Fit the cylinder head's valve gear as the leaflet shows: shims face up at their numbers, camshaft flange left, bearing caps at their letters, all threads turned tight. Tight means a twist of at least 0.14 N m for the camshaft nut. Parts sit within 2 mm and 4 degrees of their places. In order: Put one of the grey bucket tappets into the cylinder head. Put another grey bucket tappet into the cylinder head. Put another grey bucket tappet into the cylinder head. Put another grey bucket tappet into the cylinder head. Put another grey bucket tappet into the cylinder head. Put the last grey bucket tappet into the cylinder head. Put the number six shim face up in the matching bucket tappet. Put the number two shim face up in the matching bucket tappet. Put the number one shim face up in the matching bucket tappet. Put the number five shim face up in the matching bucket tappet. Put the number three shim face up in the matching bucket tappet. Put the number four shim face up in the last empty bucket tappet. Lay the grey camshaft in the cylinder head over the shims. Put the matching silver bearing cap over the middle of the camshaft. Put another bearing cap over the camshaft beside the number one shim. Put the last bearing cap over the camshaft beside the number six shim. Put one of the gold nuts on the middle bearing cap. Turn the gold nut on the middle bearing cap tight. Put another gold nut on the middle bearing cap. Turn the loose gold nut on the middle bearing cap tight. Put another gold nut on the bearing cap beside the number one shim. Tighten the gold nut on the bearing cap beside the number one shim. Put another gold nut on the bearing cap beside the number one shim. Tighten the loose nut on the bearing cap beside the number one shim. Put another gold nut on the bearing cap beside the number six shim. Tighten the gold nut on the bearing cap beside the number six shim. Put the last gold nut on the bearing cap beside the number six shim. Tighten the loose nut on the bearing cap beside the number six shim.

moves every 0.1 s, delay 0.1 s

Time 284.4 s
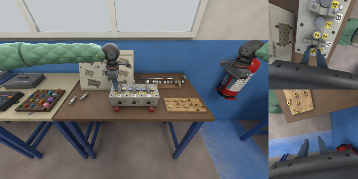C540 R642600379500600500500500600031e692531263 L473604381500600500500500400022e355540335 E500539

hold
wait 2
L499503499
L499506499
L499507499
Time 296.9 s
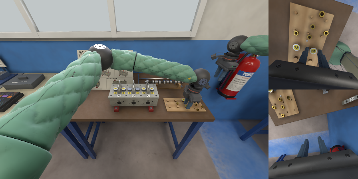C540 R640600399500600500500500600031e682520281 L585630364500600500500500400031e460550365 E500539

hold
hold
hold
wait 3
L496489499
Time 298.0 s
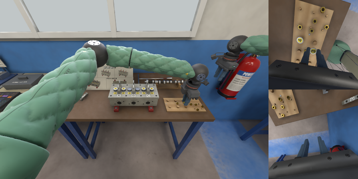C540 R640601399500600500500500600031e682520281 L578623365500600500500500400022e455546366 E500539

R498498499 L451469509
L452469508
L452469508
L453470508e459486495
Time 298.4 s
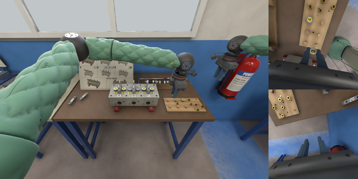C540 R640600399500600500500500600031e683520281 L559610369501600500500500400022e435539366 E500539

L451469509e458485493
L451470508
L450472508
L449476508
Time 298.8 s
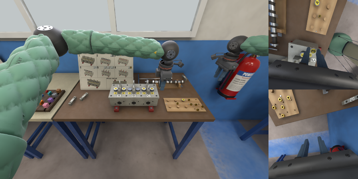C540 R641601399500600500500500600031e683520281 L539598372500600500500500400022e415532362 E500539

L447481509
L445487510
L444492510e455502484
L444497509e455503482
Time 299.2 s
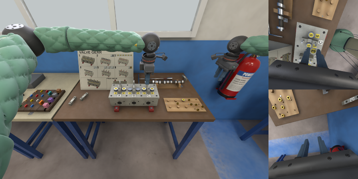C540 R641601399500600500500500600031e683520281 L517592376501600500500500400022e395530356 E500539

L445501509
L456514507
L468526506
L483530503
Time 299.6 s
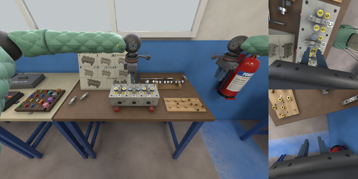C540 R641600399500600501500499600031e684520281 L498595380500600500500500400022e377532348 E500539

L494524500
L499514499
hold
L499499499
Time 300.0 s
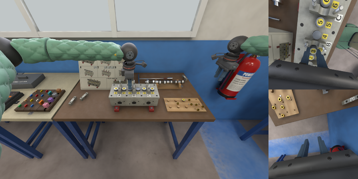C540 R641601399500600500500500600031e683520280 L495605381500600500500500400022e373538347 E500539

hold
hold
hold
L499503499
L499506499
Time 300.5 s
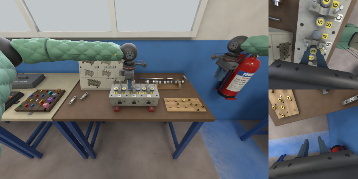C540 R641600399500600500500500600031e683520281 L495605381500600500500500400022e373538347 E500539

L499506499
L499504499
L499503499
L499501499500500500510
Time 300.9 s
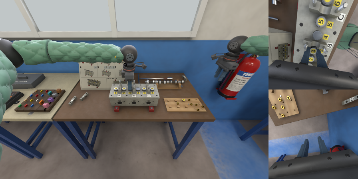C540 R641600399500600500500500600031e683520281 L495607381500600500500500400022e373539347 E500539

L499499499500500500509
hold
hold
hold
